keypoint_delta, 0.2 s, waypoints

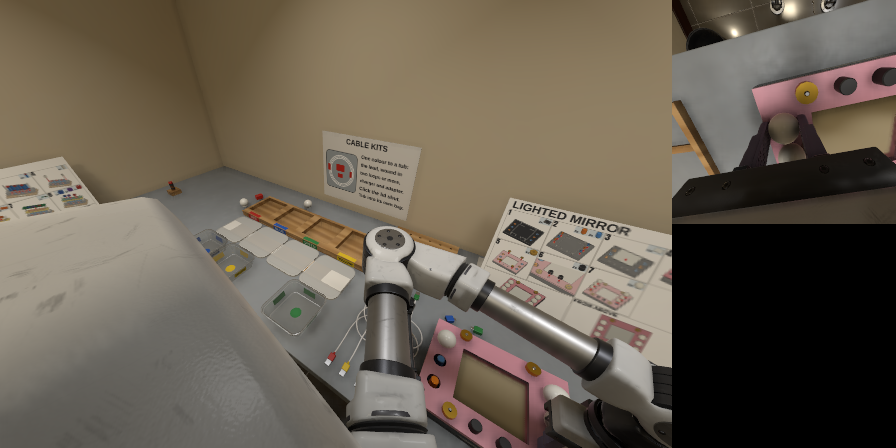R 373 532 87, 0 100 1, -83 0 56, 38. Base. Head 46 35. Camera 583, 0 58 81, 100 0 0

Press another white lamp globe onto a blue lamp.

R500486500510500493490501507 B500500500
